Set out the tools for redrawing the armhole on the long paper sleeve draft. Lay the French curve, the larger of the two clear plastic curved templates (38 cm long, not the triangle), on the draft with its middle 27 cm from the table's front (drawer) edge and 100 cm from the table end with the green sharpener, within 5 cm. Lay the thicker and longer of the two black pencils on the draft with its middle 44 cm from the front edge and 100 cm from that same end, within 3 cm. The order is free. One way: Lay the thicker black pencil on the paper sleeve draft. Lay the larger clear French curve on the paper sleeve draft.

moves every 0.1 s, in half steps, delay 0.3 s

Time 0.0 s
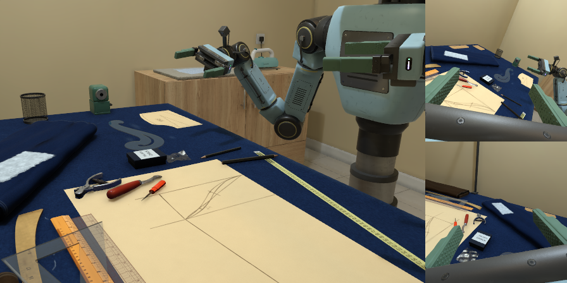C518 R484532531436507423427462557110e568585575 L553513417416506554553486584110e643570389

hold
R500494500 L500494500
R500480500e498482501 L500480500e499482498
R500464500e500464500 L500464500e500464500
R500454500e500456500 L500456500e500456500
R500456500e498458501 L500456500e499456498
R500462500e503460497 L500462500e501460502
R500476500e509470495 L500476500e505472506
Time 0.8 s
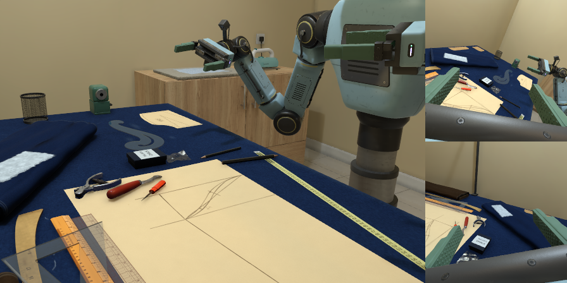C518 R484524531436507423427462557110e567579575 L553506417416506554553486584110e642564389

hold
hold
hold
hold
hold
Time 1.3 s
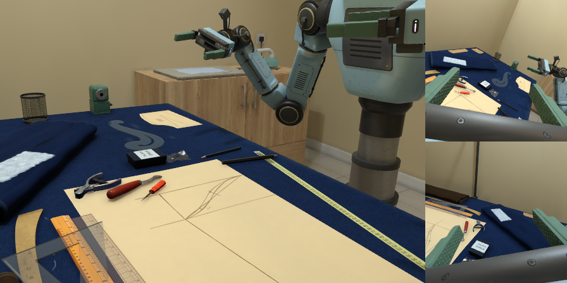C518 R484519531436507423427462557110e568573575 L553501417416506554553486584110e643558389

R493510495502502496500 L503500492500496500500
R484524490504506489491 L507500478500492500500
R474542483507510481500 L515500460500488500500
R463562474510514472490 L522500443500482500500
R461578462514520467500 L529500430500476500500
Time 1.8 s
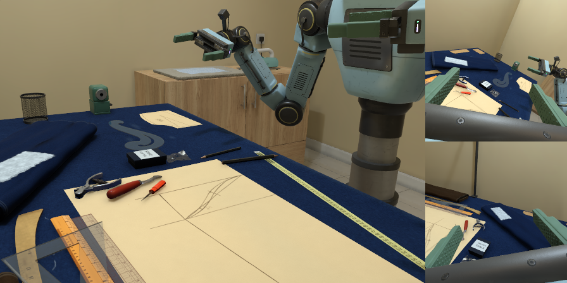C518 R483522530435510425427464558102e568573575 L553501414415506552551486585110e644558389

R466588452515522463491e474508464 L535500424500472500500
R478588442515522460500e471512451 L541500422500472500500
R493588434516524457490e470510444 L545500424500472500500
R513580433516524457500e476510439 L543500433500474500500
R531572433517524459492e480508438 L536500444500478500500
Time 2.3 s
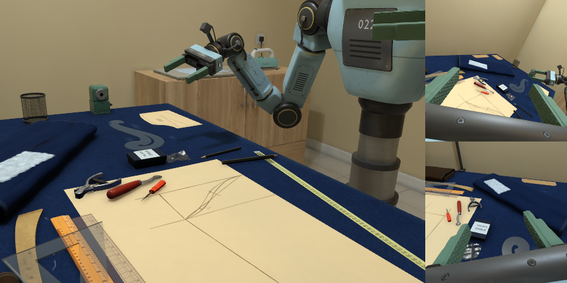C518 R474543518431540440429479567083e562574568 L562501396405506532531486594110e656558392

R548558437517522461500e475500469 L525500462500484500500
R559546443514520464491e442476537 L517500477500490500500
R571542451514520464500e418460564 L509500489
R586540459514520461492e422464529
R587530466512518465500e445478492
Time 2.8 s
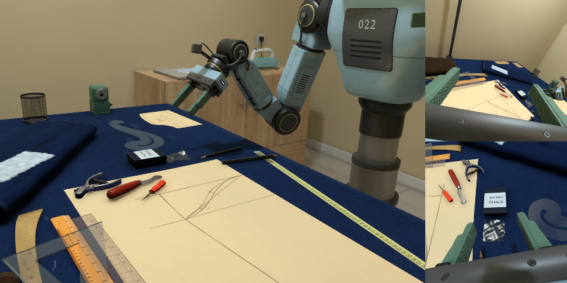C518 R484560501441572462440492579056e553574560 L572501383401506514513486598110e662560397

R578516474509514474500e450480488
R569510479506510476500e414444520
R570510486507512475494e385412532
R576510492510514472500e388404515
R574508494509512474500e420424493
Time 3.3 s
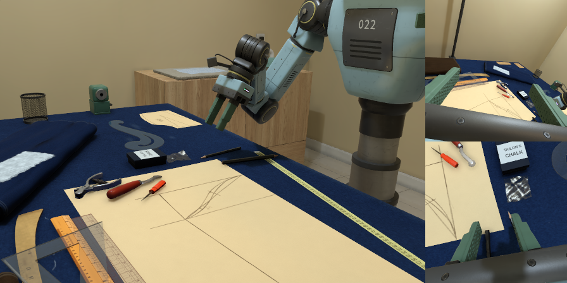C518 R506568493459589479452498588048e534564564 L572501383401506514513486598110e662560397

R555504497506508479500e453452488
R534502499502504487500e475474493
hold
R504500499500500497497
R502500499500500497497
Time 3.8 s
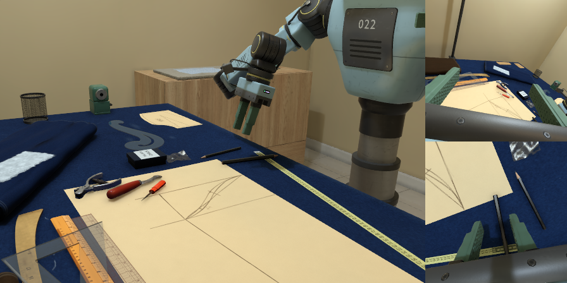C518 R521570492473596489461499592042e515547563 L572501383401506514513486598110e662560397

hold
hold
R500500500
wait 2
R505512503e497492508
R512526508500500500496e495484518
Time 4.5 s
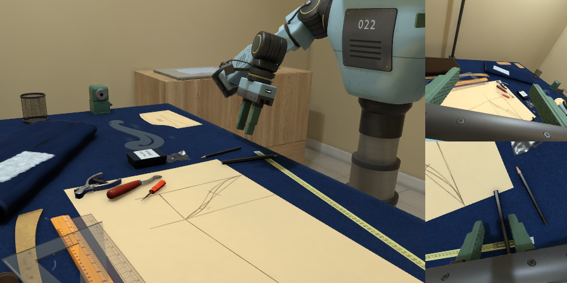C518 R522570492475596489461500592039e515547563 L572501383401506514513486598110e662560397

R520542514498500501500e497480527
R524558516498500504500e498484531
R520562514498500507500e498486525
R514556509497500508500e504494520
R507542505497500508500
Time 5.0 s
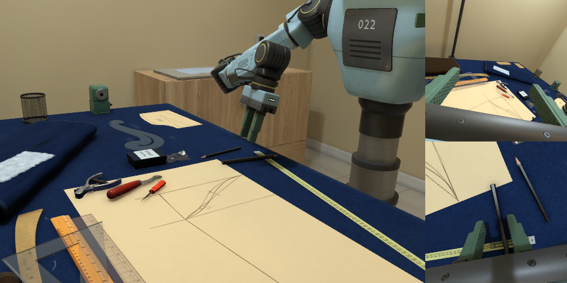C518 R526579495473596489461500592035e514543568 L572501383401506514513486598110e662560397

R503530503497500505500
R500520500
R499510498
hold
hold
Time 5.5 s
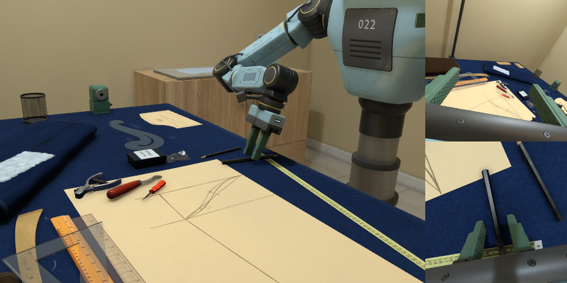C518 R527589496468594486461500592035e516544572 L572501383401506514513486598110e662560397

R500500500500500500465
hold
hold
hold
hold
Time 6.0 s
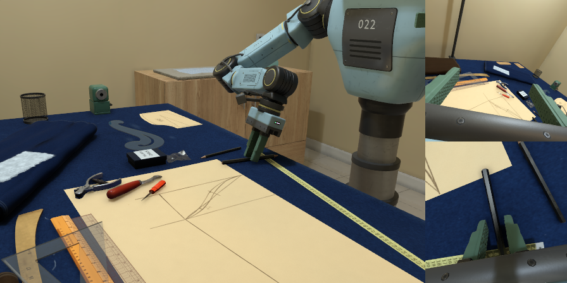C518 R527590496468594486461500592012e516544572 L572501383401506514513486598110e662560397

R500498500
R500492500
R499482498
R496472493
R492462488
R490458485e475480474
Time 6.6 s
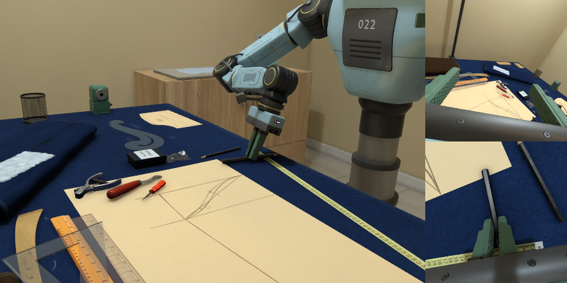C518 R527588496468594486461500592009e515544572 L572501383401506514513486598110e662560397

R490466485e473474476
R494478490e481480482
R496490495e492490494
Re497496497
R500500500
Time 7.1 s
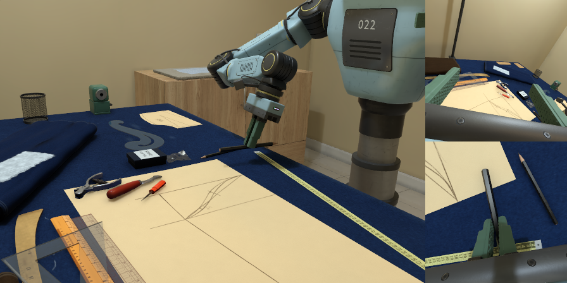C518 R525579492468594486461500592009e510539566 L572501383401506514513486598110e662560397

hold
R499500498
R495496491500498500500
R489490478500494500500
R479484458500490500500
R470482439500486500500
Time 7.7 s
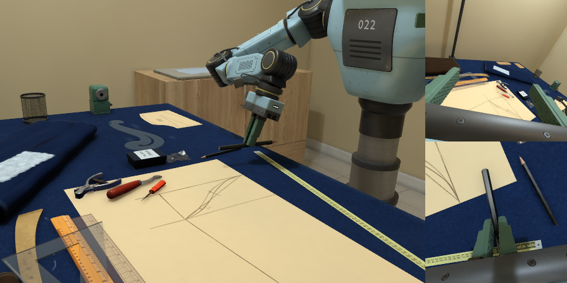C518 R525579492468594486461500592009e510538565 L572501383401506514513486598110e662560397

R464482423500482500500
R458486412500480500500
R454492408500478500500
R452496406498476501500
R455498406497478500500
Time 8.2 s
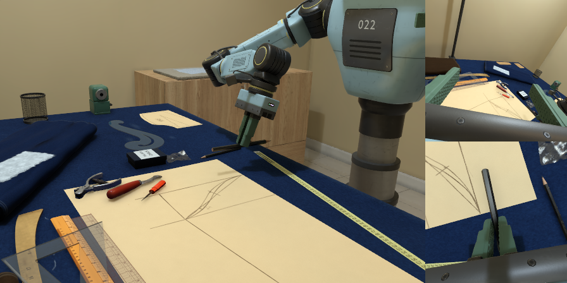C518 R518575477470594483450500586009e506536552 L572501383401506514513486598110e662560397

R454500405497478500500
R454500405500476500500
R452502406500476500500
R455504406498478501500
R454506408498478501500
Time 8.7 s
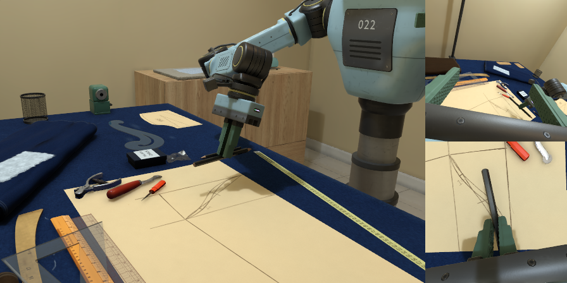C518 R505574450475594477433500574009e505532533 L572501383401506514513486598110e662560397

R455512409498478501500
R455518409498480501500
R457528415498482501500
R462536424498486501500
R470542439
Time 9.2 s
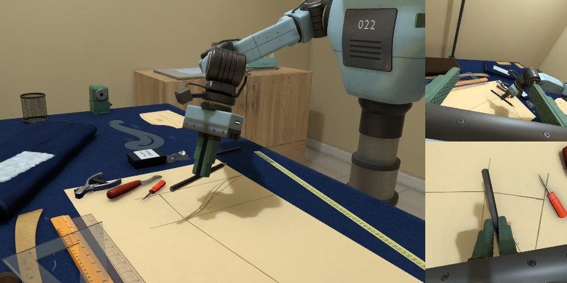C518 R494576425480594473419500558009e509527512 L572501383401506514513486598110e662560397

R476546455498498501500
R484542469
R490534482
R496522493
R499514498
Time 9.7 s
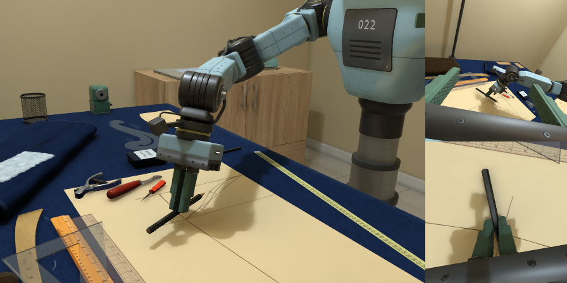C518 R485586407483594470414500551009e523524491 L572501383401506514513486598110e662560397

hold
hold
hold
R500502503502500499518 L500500500
hold
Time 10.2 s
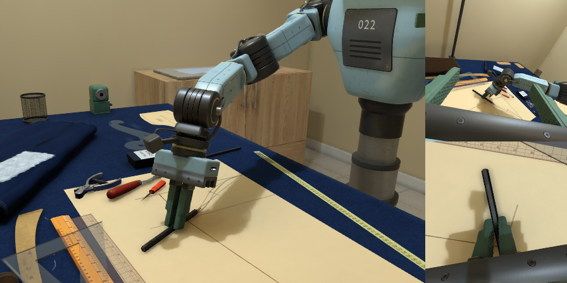C518 R485590405482594470414500551009e526524488 L572501383401506514513486598110e662560397

hold
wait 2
R498494501
R500486503500500500506
R504468507
R506452516500502500512
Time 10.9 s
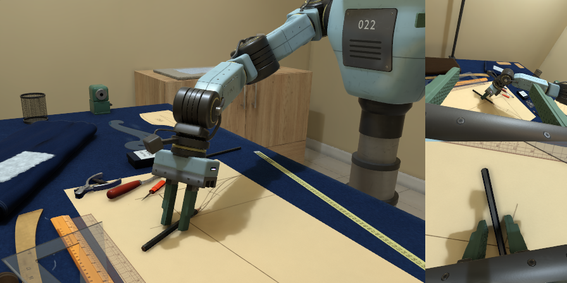C518 R485590406483594470414500551027e526524488 L572501383401506514513486598110e662560397

R503446534500506500500
R498448552500512500517
R488462572500522500500
R480476587500530500507
R474490597500534500500
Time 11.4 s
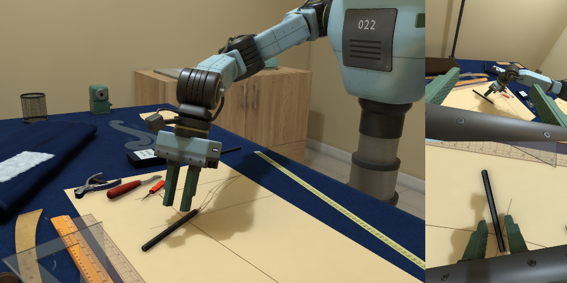C518 R485579412481594471416500554033e514524501 L572501383401506514513486598110e662560397

R468494603502536499503
R468498606502538499500
R468498606500538500504
R468498606500538500500
R469498604502536499503
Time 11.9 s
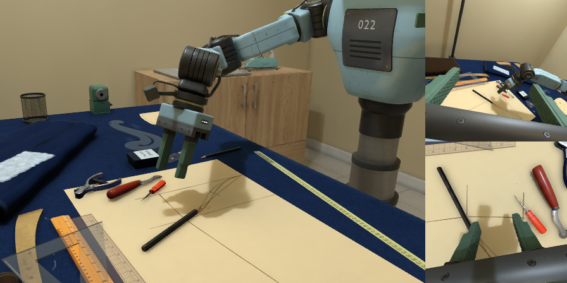C518 R478574436473594478435500576050e504526525 L572501383401506514513486598110e662560397

R469498604502536499500
R470498606502538499503
R470496606500538500500
R469496604500538500504
R472498604502538499500
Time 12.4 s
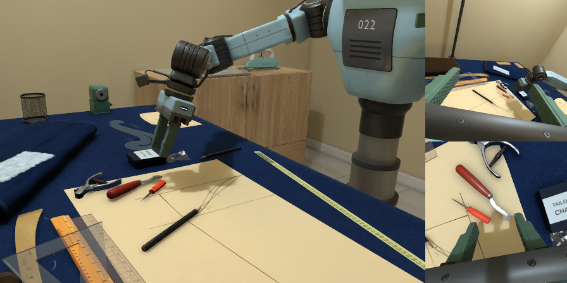C518 R469573465468594488466500594060e501527547 L572501383401506514513486598110e662560397

R470496606502536499503
R470498606500536500500
R471498603500538500503
R470498606500538500500
R472496604500536500503
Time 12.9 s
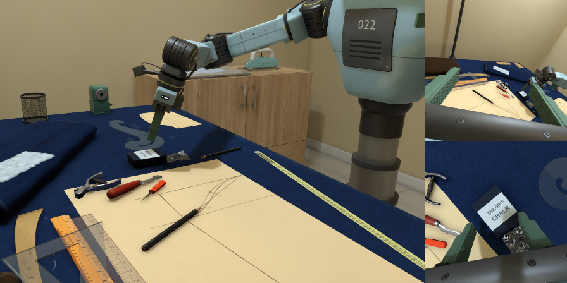C518 R461572494466594500501500600067e503525566 L572501383401506514513486598110e662560397

R472496604502538499500
R472496604502538499504
R472496604501536502500
R475498605501536502500
R475498593500534500500
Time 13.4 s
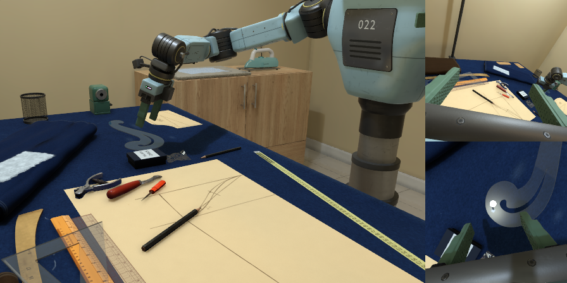C518 R452571522468594512536500593077e508521581 L572501383401506514513486598110e662560397

R479496579500528500503
R485498556502520499500
R491498535502512499500
R495500515500506500500
hold
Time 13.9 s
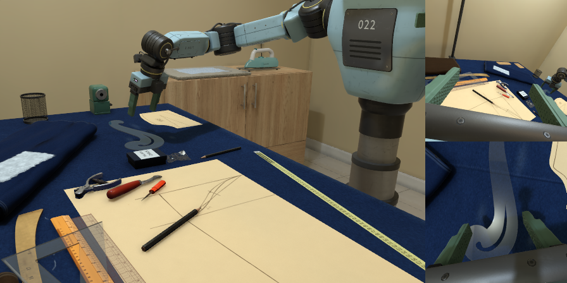C518 R445570547473594521562500578080e512517589 L572501383401506514513486598110e662560397

hold
R502500499
R500502500500500500497
R500512503
R497526505500500500496
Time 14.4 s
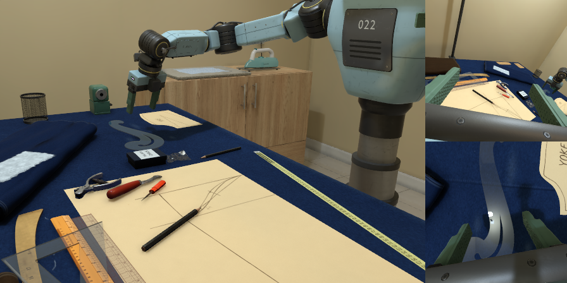C518 R444570550474594522565500576080e512517590 L572501383401506514513486598110e662560397

R494548508501500502500
R492562509
R491564511
R491556511
R494542505
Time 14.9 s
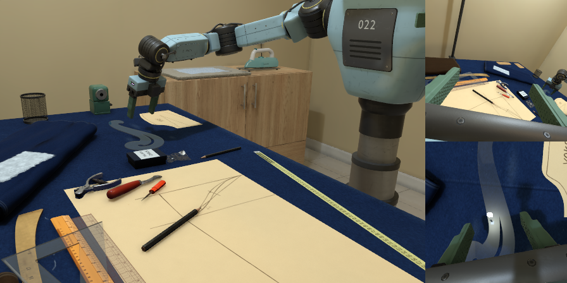C518 R443578552474594523565500576073e512520589 L572501383401506514513486598110e662560397

R497530503
R498518501
R500510500
hold
hold
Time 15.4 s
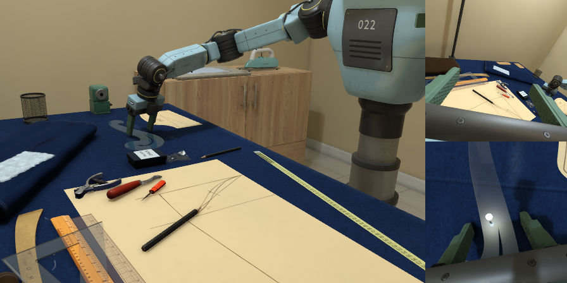C518 R441590553474594523566500576073e512524587 L572501383401506514513486598110e662560397

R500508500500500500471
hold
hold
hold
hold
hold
